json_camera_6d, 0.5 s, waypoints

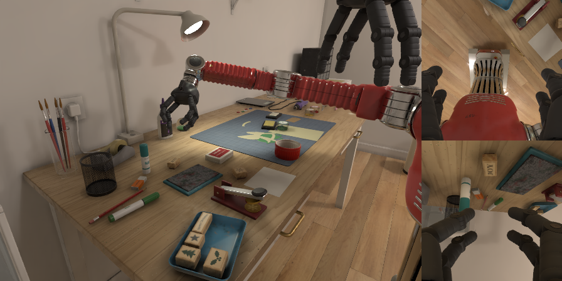R -113 -58 804, -24 87 -44, 95 11 -30, 43, tips 18 -30 147, 18 30 147, -18 30 147, -18 -30 147. L 227 -110 384, 1 93 37, -11 -36 93, 126, tips 18 74 147, 18 -74 147, -18 -74 147, -18 74 147. Camera 384, -1 -93 -36
{"right": {"position": [-0.113, -0.058, 0.804], "rotation": [0.210, 0.487, 0.848, 0.949, 0.107, -0.297], "gripper": 0.043, "thumb": [0.018, -0.030, 0.147], "index": [0.018, 0.030, 0.147], "middle": [-0.018, 0.030, 0.147], "ring": [-0.018, -0.030, 0.147]}, "left": {"position": [0.227, -0.110, 0.384], "rotation": [-0.994, 0.047, -0.097, -0.107, -0.363, 0.926], "gripper": 0.126, "thumb": [0.018, 0.074, 0.147], "index": [0.018, -0.074, 0.147], "middle": [-0.018, -0.074, 0.147], "ring": [-0.018, 0.074, 0.147]}}

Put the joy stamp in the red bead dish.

{"right": {"position": [-0.115, 0.009, 0.825], "rotation": [0.209, 0.488, 0.847, 0.949, 0.109, -0.297], "gripper": 0.043, "thumb": [0.018, -0.030, 0.147], "index": [0.018, 0.030, 0.147], "middle": [-0.018, 0.030, 0.147], "ring": [-0.018, -0.030, 0.147]}, "left": {"position": [0.227, -0.110, 0.385], "rotation": [-0.994, 0.046, -0.097, -0.108, -0.363, 0.926], "gripper": 0.126, "thumb": [0.018, 0.074, 0.147], "index": [0.018, -0.074, 0.147], "middle": [-0.018, -0.074, 0.147], "ring": [-0.018, 0.074, 0.147]}}
